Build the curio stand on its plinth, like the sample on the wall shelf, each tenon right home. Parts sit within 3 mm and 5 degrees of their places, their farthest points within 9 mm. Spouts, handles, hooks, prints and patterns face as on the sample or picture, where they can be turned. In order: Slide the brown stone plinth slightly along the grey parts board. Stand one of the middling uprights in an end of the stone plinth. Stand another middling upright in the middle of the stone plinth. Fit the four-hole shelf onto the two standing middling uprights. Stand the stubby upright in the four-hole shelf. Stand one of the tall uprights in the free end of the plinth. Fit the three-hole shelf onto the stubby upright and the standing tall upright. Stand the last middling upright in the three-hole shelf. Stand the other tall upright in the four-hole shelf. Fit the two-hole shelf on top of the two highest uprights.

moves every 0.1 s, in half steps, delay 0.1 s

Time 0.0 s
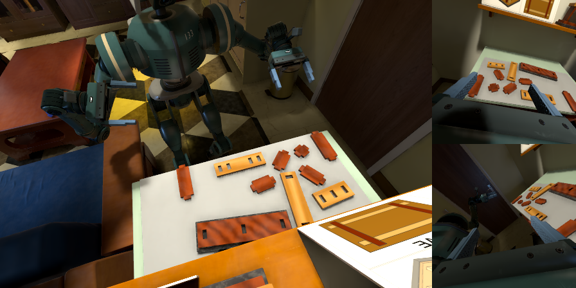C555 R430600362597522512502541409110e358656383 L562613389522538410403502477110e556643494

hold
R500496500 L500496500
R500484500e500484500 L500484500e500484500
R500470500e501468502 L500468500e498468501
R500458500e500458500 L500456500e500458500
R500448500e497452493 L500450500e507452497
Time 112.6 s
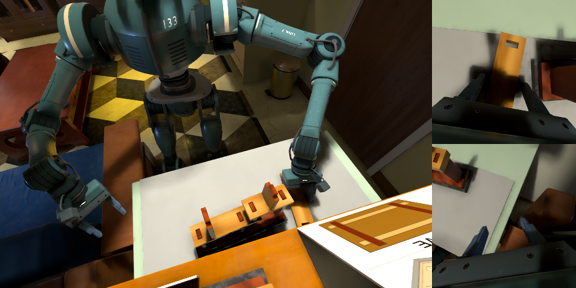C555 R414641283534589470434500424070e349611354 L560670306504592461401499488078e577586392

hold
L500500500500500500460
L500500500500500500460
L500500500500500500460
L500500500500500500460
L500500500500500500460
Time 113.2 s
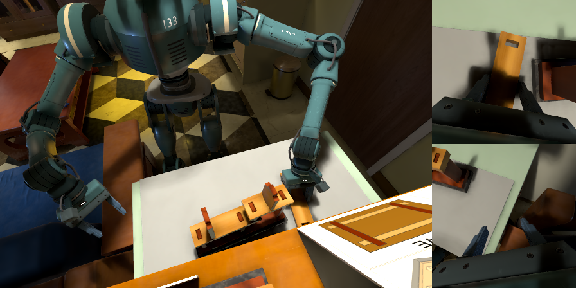C555 R414641283534589470435500424070e349611354 L560670306504592461401499488056e577586392

L500500500500500500490
L500500500500500500490
L500500500500500500490
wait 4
L500480500500502500500
L500456500500506500500
L500428500500510500500
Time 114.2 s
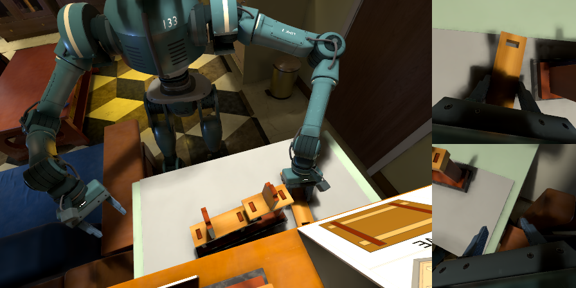C555 R414641283534589470435500424070e349611354 L561666306504592461401500490055e577585393

L497410499500512500500
L495398498500514500500
L494396500500514500500
L492396501500514500500
L491398499500516500500e506468509
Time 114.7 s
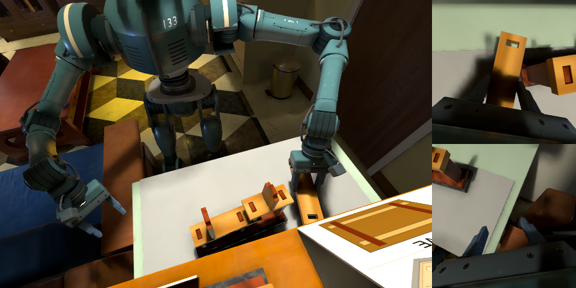C555 R414641283534589470435500424070e349611354 L559638306498592460400500503055e580577399

L489398498500518500500e501474504
L484398498500518500500e501482497
L476402499500518500500e498482490
L463406498500522500500
L440426495500528500500
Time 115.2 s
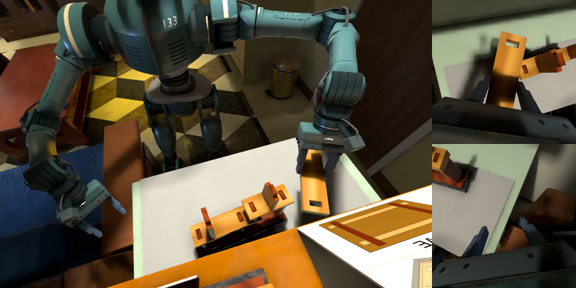C555 R414641283534589470435500424070e349610354 L552611306491592461402499522055e580571398

L422450492500532500500
L420468493500534500500
L425478495500534500500
L434482496501536502500
L440484495501536502500
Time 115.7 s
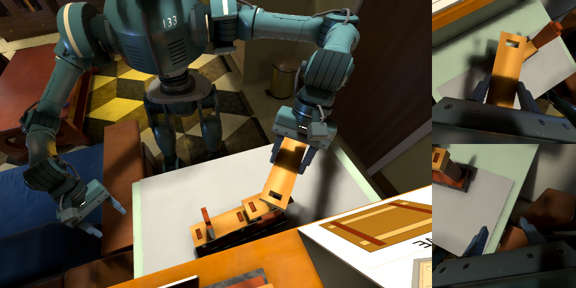C555 R414641283534589470434500424070e349611354 L532601305479592466415499552055e576570387

L443488497500536500500
L443490497500536500500
Re498500501 L443492497500534500500e483492468
L444492498498534501500
L444492498498536501500
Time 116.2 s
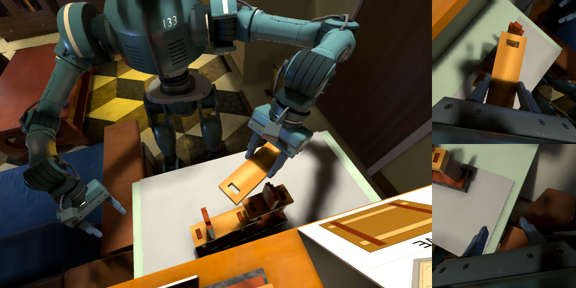C555 R414641283534589470434500424070e349611354 L516599303468592475437500578055e572569377

L445496498500536500500
L450502498500532500500
L457508500500528500500
L472518500500520500500
L487524499500510500500
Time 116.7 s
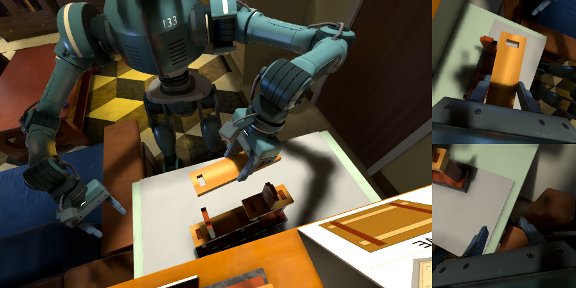C555 R414641283534589470434500424070e349610354 L503600303463592485462500592055e566570369

L496516500501504502500
hold
L500498500500500500500
hold
L501500497
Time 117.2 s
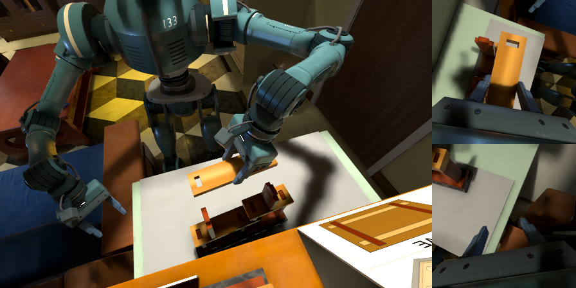C555 R414641283534589470435500424070e349610354 L503602303462592486464500593055e566571369

L504502483
L508506467
L510508455
L511508451
L513508450497500499500
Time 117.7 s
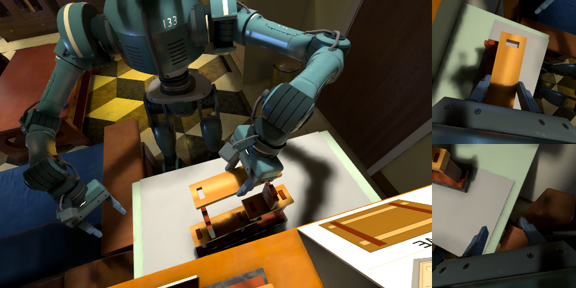C555 R414641283534589470434500424070e349610354 L505604294462591486464499593055e562571364

L511510453
L508512467
L504516483
L502516493
L501516497
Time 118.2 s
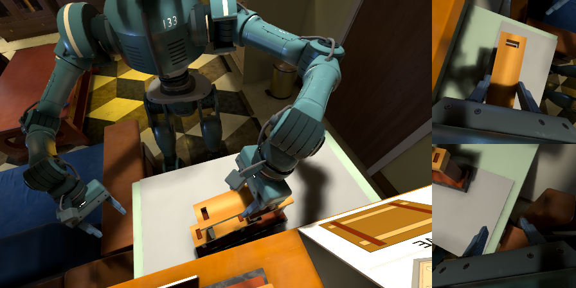C555 R414641283534589470435500424070e349610354 L507608286463592485464500593055e558573360

L500518500
L501518502
hold
hold
hold
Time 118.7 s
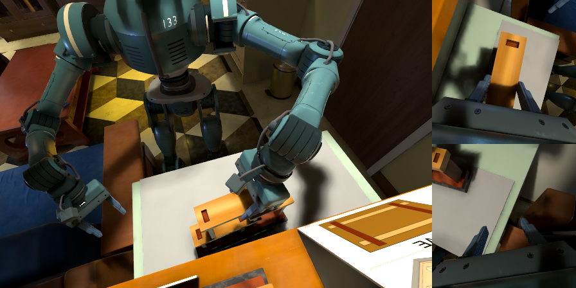C555 R414641283534589470435500424070e349610354 L507611286462591485464501593056e559574361

L500506500
L500506500
L500510500
L500516500
L498518501
L500516500
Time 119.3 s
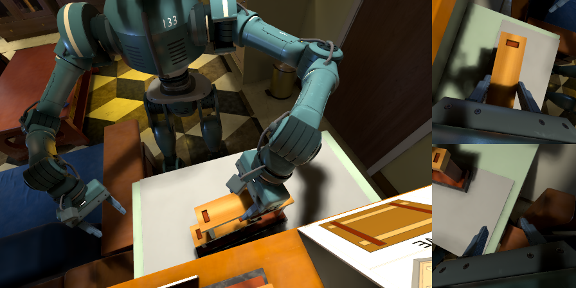C555 R414641283534589470434500424070e349610354 L507612286462591485464501593056e559574360

L500518500
hold
hold
L502510499
L502504499502500499517
L503502501
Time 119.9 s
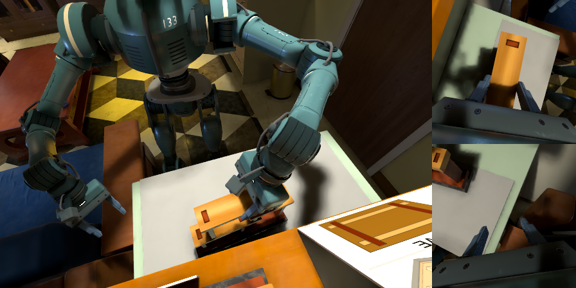C555 R414641283534589470434500424070e349611354 L507612286462591485464500593058e558574360

hold
hold
hold
L499500498
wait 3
L503486503
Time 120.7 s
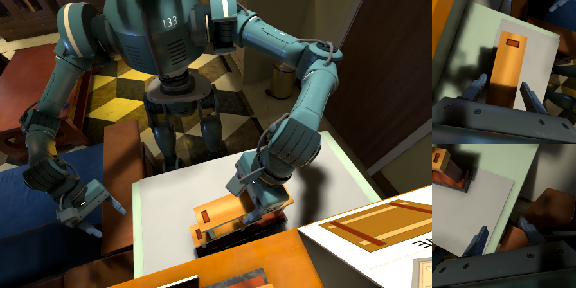C555 R414641283534589470435500424070e349610354 L507612286462591485464500593072e558574360

L509468505
L514448514
L518438523500500500517
L519442544
L518452562e536478542
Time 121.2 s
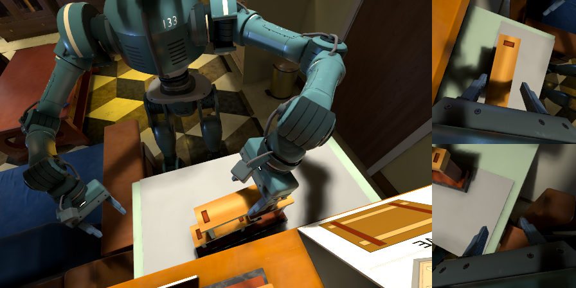C555 R414641283534589470435500424070e349610354 L510600290462591485464500593078e562569364

L517464564
L514476559
L510484543500500500500
L507492529
L503496514
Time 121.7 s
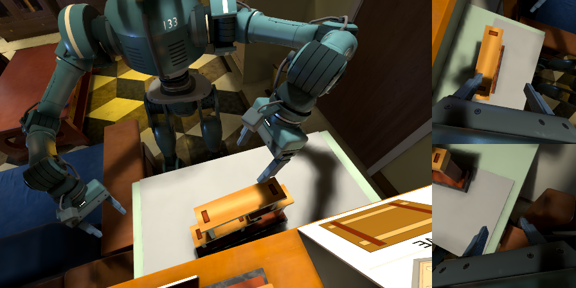C555 R414641283534589470435500424070e349611354 L514592305463591485464501593089e570567374

L500498504
hold
hold
hold
hold
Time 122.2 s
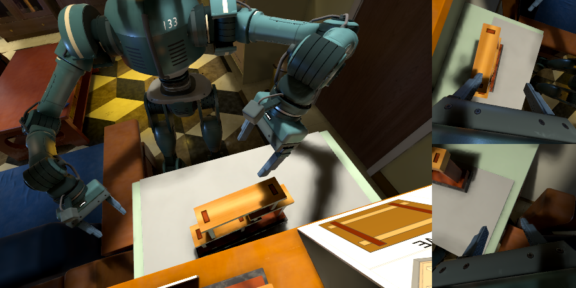C555 R414641283534589470434500424070e349611354 L514592306463591485464501593089e570567375

hold
hold
hold
hold
hold
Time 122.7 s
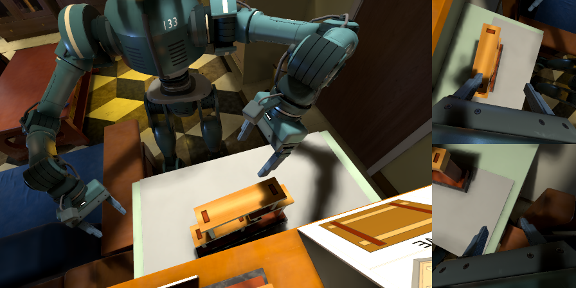C555 R414641283534589470435500424070e349611354 L514592306463591485464500593089e570567375

done
